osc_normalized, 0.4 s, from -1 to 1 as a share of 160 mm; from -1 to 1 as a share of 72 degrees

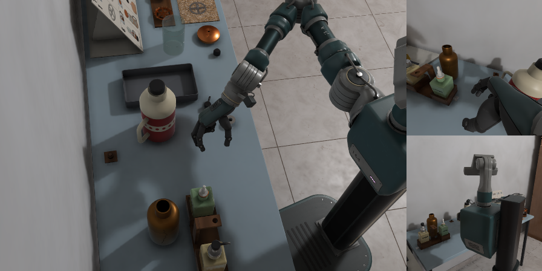R 411 -261 151, 11 47 -88, 97 -25 -1, 59, tips 15 8 125, 24 82 126, 6 83 126, -10 40 66, -21 39 59. Base. Camera 805 332 1357, -27 -45 -85, -90 43 6

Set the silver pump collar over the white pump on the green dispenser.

[-0.364, -0.350, -0.229, -0.162, 0.036, 0.002, -0.15, 0.000, 0.007, 0.001, 0.000, -0.017, 0.000, 0.000, -0.003, 0.000, 0.000, 0.000, 0.000, -0.001, -0.003, 0.011, 0.000, 0.000, 0.000]
